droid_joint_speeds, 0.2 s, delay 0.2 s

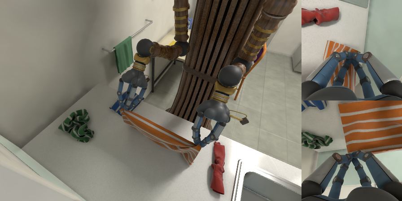R joints 52 -12 -58 127 -6 -78 -45, 631 -134 1131, 66 9 -74, 50 68 53, 2, tips 0 -7 178, 14 -1 180, 0 14 180, -14 -2 181. L joints 13 -14 -16 133 -10 -77 -128, 581 237 1123, 66 9 -75, 43 77 47, 1, tips 0 10 179, 11 1 179, 0 -11 179, -13 -4 178. Torso joints 637. Camera 936 250 1701, -53 -40 -75, -61 79 0

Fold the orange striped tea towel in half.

[0.00, 0.25, -0.12, -0.29, 0.06, 0.15, 0.23, 1.00, 0.000, 0.000, 0.000, 0.000, 0.000, 0.000, 0.000, 0.000, 0.000, 0.000, 0.000, 0.000, 0.00, 0.13, 0.02, -0.28, 0.03, 0.15, 0.03, 1.00, 0.000, 0.000, 0.000, 0.000, 0.000, 0.000, 0.000, 0.000, 0.000, 0.000, 0.000, 0.000, 0.000]
